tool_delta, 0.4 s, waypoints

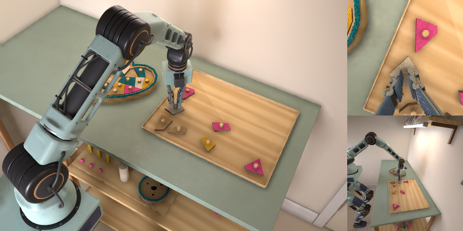R 42 935 877, 1 100 0, 98 0 18, 12. Base. Camera 974, 3 75 66, 100 -4 0

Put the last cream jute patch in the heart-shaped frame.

R507490455500500514488 B500500500
